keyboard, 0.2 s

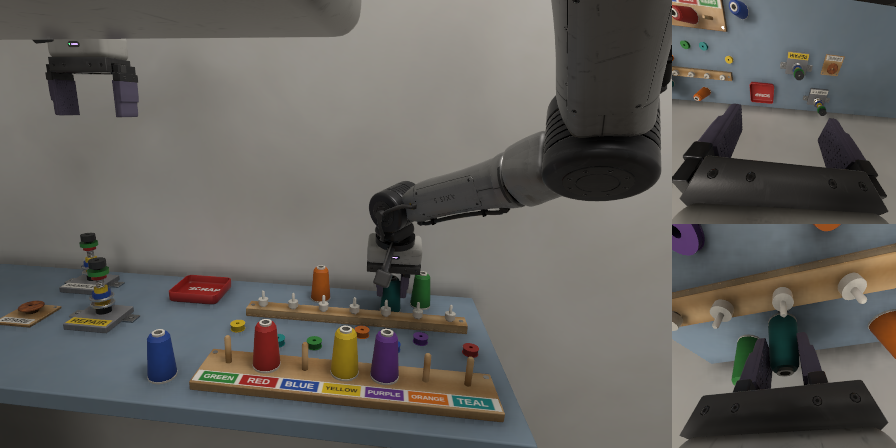R 114 326 727, 3 97 26, -99 0 12, 33. L -365 10 654, 0 100 0, -98 0 20, 94. Base. Camera 378, 1 27 96, 100 -2 0

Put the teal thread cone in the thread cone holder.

R> f1 x4
